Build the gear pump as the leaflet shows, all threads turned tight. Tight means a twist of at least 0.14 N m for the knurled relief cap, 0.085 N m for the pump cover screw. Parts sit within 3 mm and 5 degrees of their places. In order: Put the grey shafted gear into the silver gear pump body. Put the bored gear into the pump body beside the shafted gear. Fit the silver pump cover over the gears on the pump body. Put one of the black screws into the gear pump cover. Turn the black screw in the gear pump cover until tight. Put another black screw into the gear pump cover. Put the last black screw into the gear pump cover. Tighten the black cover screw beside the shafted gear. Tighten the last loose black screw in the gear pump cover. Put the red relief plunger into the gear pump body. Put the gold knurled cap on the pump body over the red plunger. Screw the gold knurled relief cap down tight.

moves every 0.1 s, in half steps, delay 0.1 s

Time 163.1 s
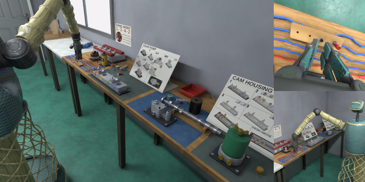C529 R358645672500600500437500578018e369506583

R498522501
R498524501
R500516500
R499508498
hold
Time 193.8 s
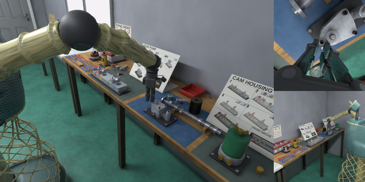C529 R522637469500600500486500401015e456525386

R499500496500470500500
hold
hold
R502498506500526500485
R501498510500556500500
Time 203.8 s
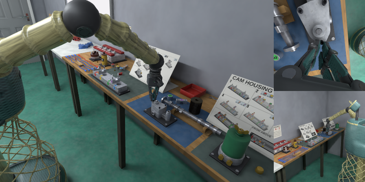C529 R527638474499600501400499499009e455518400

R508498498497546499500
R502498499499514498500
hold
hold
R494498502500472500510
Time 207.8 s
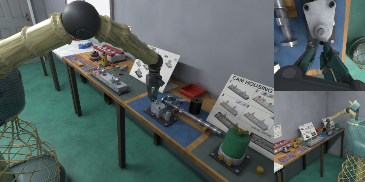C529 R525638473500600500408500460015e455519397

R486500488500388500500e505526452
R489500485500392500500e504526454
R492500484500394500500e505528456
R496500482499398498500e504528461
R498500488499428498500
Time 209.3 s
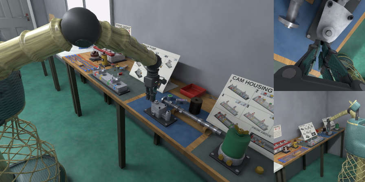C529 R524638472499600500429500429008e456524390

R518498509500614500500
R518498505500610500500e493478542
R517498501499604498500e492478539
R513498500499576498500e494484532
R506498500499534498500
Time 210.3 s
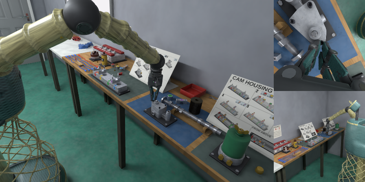C529 R528638474500600500401500517012e454517403

R480500498500392500500e510526453
R481502494500384500500e510530446
R484502489499386498500e507528449
R487498487499388498500e505526452
R487498485500390500500e504526454
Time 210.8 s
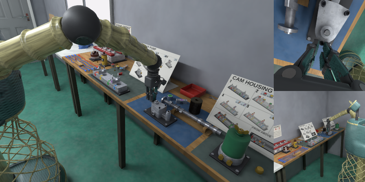C529 R524638472500600500433500426014e456522392

R492500484500394500500e503526459
R496502482499398498500e504528461
R498498488499428498500
R498498494500470500500
hold
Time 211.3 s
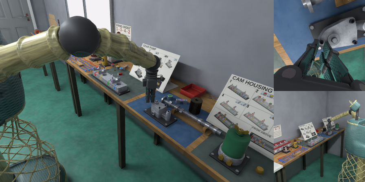C529 R522638468500600500509500400014e457529381

hold
R504500505500528500486
R503500510500556500500
R503500516498582501500e498480532
R504498518500600500500e498478539
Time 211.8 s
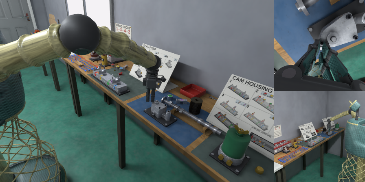C529 R522638470500600500482500402009e456527383

R508498518500610500500e495474544
R512498517500612500500e495472548
R515498514500614500500e494474546
R516498510502612499500
R516498505500608500500
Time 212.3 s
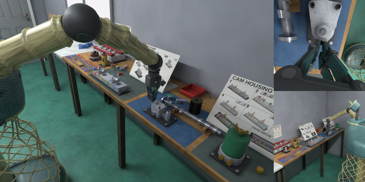C529 R526638473499600500406499465008e456521395

R518498503500604500500
R513498502499576498500
R506498500499534498500
R501498502499508498500
Re503504495
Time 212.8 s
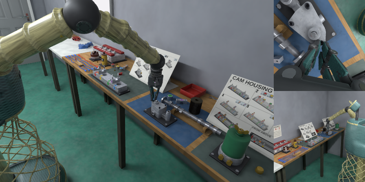C529 R529638474500600500404500529008e454516404

hold
hold
R499498503500496500510
R497498503500478500506
R492498502500454500500
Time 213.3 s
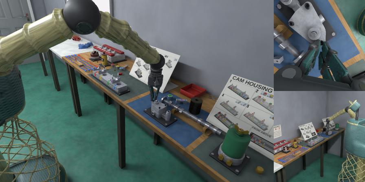C529 R529638474500600500404500527008e454517404

R486498502500424500500
R481500500500400500500
R482500495500390500500e508528449
R482500491500392500500
R489498491500414500500
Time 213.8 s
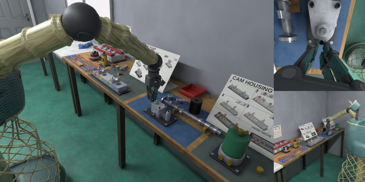C529 R525638473500600500414500449014e455521396

R490498495500440500500
R493500498500470500500
R497500499
R500500500
R501500502500500500500
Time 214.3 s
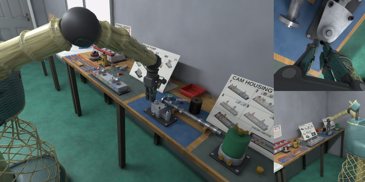C529 R523638472500600500439500421014e456523390

hold
R498498501500500500486
hold
hold
hold
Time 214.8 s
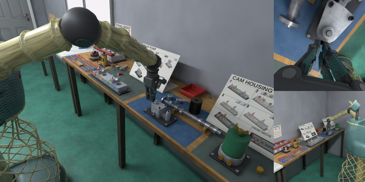C529 R523638472500600500439500421008e456524390

R501498502500504500500
R504498505500526500500
R507498508500550500500e499492517
R509500510500566500500e497488522
R509498508500568500500e496486527
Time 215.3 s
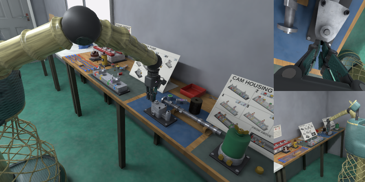C529 R524638473499600500421499439008e456523392

R506498506499546498500
hold
hold
hold
R500498500502500499510
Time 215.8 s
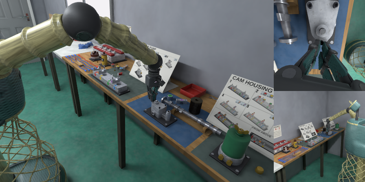C529 R525638473500600500407500462008e455521396

R501498502502500499506
R501498502500500500500
R498500501
R496500499500486500500
R492500496500462500500
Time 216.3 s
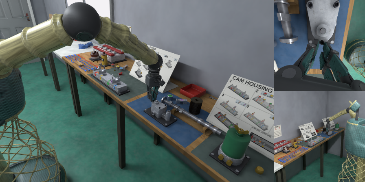C529 R525638474500600500408500461014e455521396

R491500490500434500500
R491500486499410498500e505524458
R491500486499396498500e506528454
R492500484500396500500e505528458
R496500487500414500500e503520470
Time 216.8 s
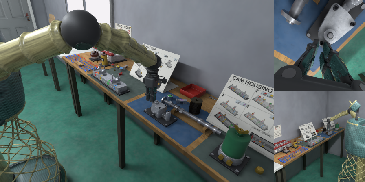C529 R523638471500600500459500409014e456525388

R498500494500454500500e501512485
hold
hold
R500500500499500498486
hold
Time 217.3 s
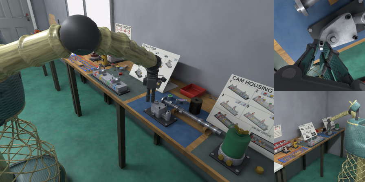C529 R523638469499600500488500401014e457528383

hold
hold
R501500502500502500500
R501500504500522500500
R502500508500548500500
R506500511501576502500e498484526
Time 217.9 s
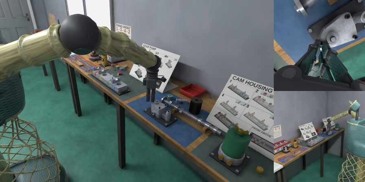C529 R523638470500600500482500402008e457527384

R507500515501596502500e499482534
R511500513500608500500e497476541
R513500513500612500500e495476544
R513500508500608500500e493476542
R515500506500594500500e494478538
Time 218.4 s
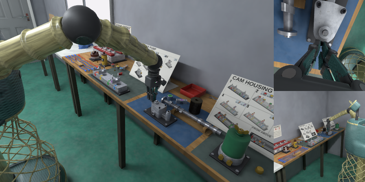C529 R525638473499600500413499450008e456522394

R509500503500566500500e496486527
R504500501499532498500
hold
hold
hold
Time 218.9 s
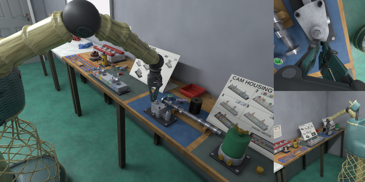C529 R527638473500600500400500498009e455519399

hold
R500500500500500500510
R500500500500500500508
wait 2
R499498503
hold
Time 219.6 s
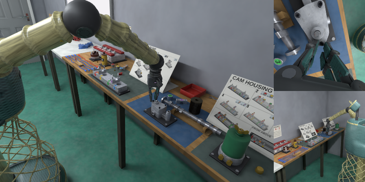C529 R527638473500600500400500498017e455519399

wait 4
R498500501
hold
hold
hold
R496498501500482500497
R492498501500466500500
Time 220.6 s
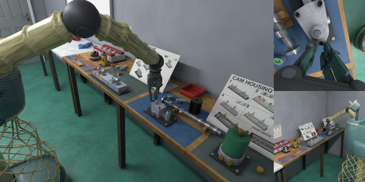C529 R527638473500600500400500497016e455519399

R492500501500460500500
R494500500500462500500
R496500499500476500500
hold
hold
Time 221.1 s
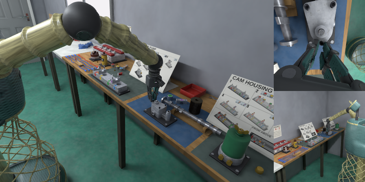C529 R526638473500600500405500468014e455520396

hold
R500498500500500500486
hold
hold
hold
R501500502500514500500
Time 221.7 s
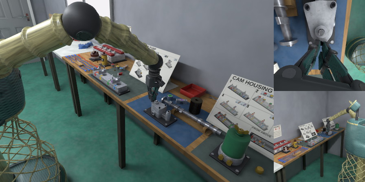C529 R526638473500600500405500468008e455520396

R505498503500538500500e498494513
R508500504500558500500
R509500501500568500500
R509500501500556500500
R503500501500528500500
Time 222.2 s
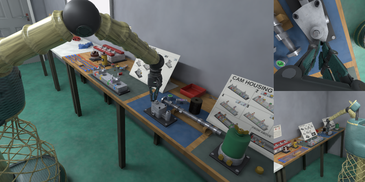C529 R528638473500600501401500510009e455518400

R500500500
hold
hold
R498500501500500500510
R498500501500500500508
hold
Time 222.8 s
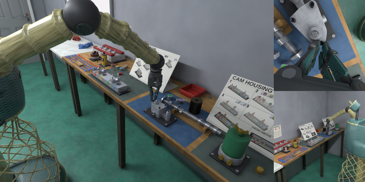C529 R528638473500600501401500517009e454517402

hold
hold
hold
R500484500e498496492
R500470500e495490491
R499464498e493484492
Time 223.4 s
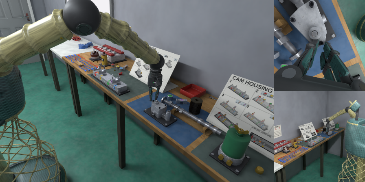C529 R528637474500600501401500517017e454517402

R499468496499496498500e492484490
R501476491500486500500
R503486484498474501500
R504492480498460501500
R502494480500446500500
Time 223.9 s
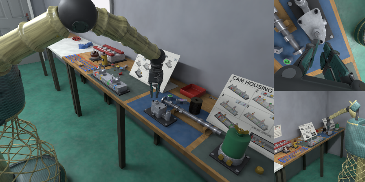C529 R529630471500600500400500507017e453514398

R503496476500430500500
R504496473499416498500e507528449
R505498471499410498500
R506500468500410500500
R505498469500408500500
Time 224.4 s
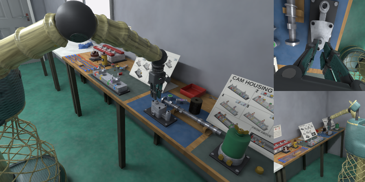C529 R530629464500600500418500442017e454520386

R505498469499406498500e502528455
R505500469499408498500e502530455
R505502469498410501500e501530460
R505502471500412500500
R504502473500418500500
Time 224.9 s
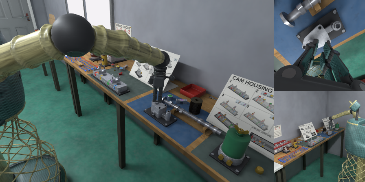C529 R531629456500600500491500400017e454527374

R503502476499430498500
R502504480499444498500
R503506482500460500500
R501508485498474501500
R501512491500486500500
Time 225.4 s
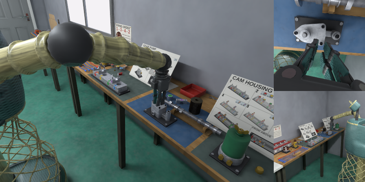C529 R532631449500600500548500412017e454532368

R499514498500494500500e503514495
hold
hold
hold
R498500501
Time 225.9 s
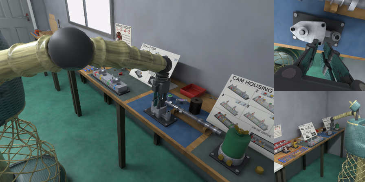C529 R533633448500600500554500416017e454534367

R499502503500500500497
R499510503
R497518505
R497520505
R497516503
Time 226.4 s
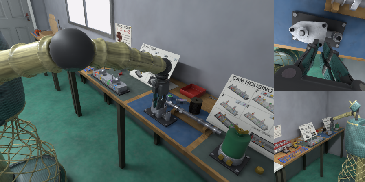C529 R532636449499600500554500416014e455535367

R498508501
hold
hold
hold
R499500503500526500500
R497500505500554500500
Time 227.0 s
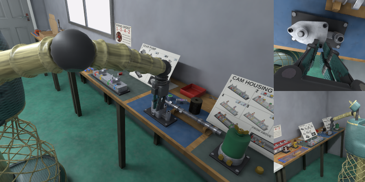C529 R532638449500600500554500416014e455535368

R497498509500578500500e501486515
R496498512500594500500e499482517
R499500509500600500500e499478521
R501500508500598500500e499478523
R500498506500568500500
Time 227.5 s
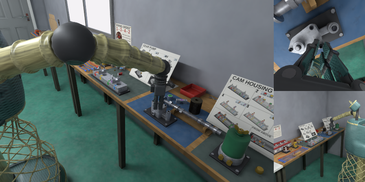C529 R532638450500600500484500401014e455531372

R499498503500528500500
hold
R498500501500500500500
hold
R499498503500500500486
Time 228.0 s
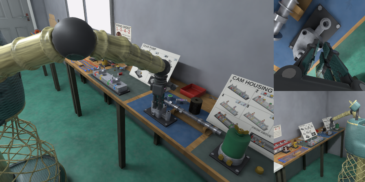C529 R532638451500600500455500411014e455529374

R501498502500518500500
R501498504500544500500
R504498505500572500500
R506498506500594500500e498480526
R506498506500606500500
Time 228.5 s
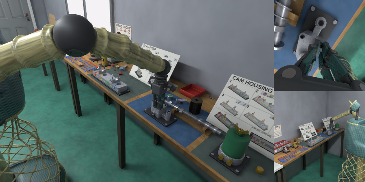C529 R533638452500600500430500429008e455526377

R508498504500610500500
R507498502500612500500
R508500499500614500500e495476537
R508500498500614500500
R505500496501616502500
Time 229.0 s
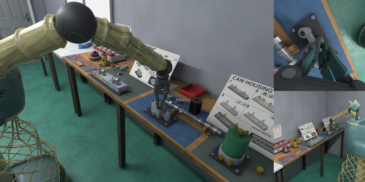C529 R535638453500600500403500524008e454520387

R504500494501618502500
R502500493498618501500e490470547
R499500492498620501500
R497500490501620502500
R495500491499620503500
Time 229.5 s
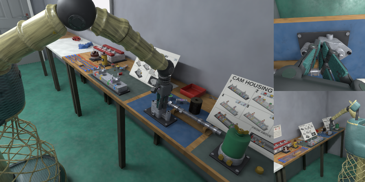C529 R537638450501600501478500597008e452512399

R491500492499618503500e486476561
R490500495499618503500e484478560
R488502496499618503500e484480566
R487502498499618503500e481480571
R485502501499618503500e480484574
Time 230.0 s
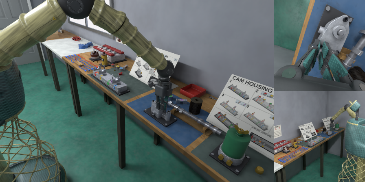C529 R536638448500600500578499562008e448505415

R486502502499618503500e481490576
R487502504501618502500
R487502506501618502500
R488502508499620503500
R489502510499616503500e480508580
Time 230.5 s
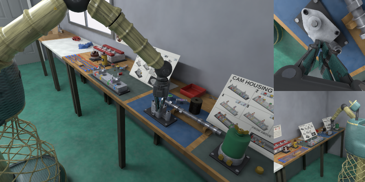C529 R534638447500600501591500458008e442502435

R491502511498610501500e481512571
R494504508500590500500e486514559
R496502506500546500500e494510533
hold
R498502501501500502500
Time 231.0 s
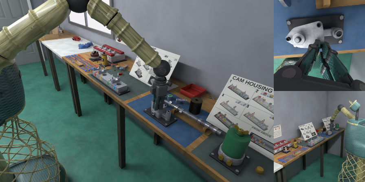C529 R532637449500600500528500404008e438504451

hold
hold
R500500500500478500510
R502496499500452500506
R505496496500420500500
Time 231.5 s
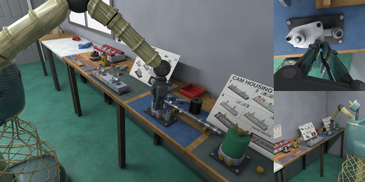C529 R532637449500600500533500406008e438504450

R506498494500396500500
R506500494500384500500e520492420
R507498496500384500500e521496417
R510498497500384500500e521502422
R509498501500384500500e520508426
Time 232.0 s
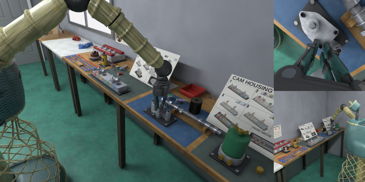C529 R534637448500600500595500470015e443502433

R508500504500384500500
R508500504502384499500
R508500506502384499500
R507500508500386500500e517522436
R503500510499386498500e517524437
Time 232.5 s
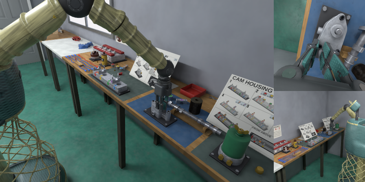C529 R537637448500600500570500571015e448506414

R501498510499384498500e514524441
R499498511500384500500
R497498509500384500500
R497500509500384500500
R494500508500384500500e510530448
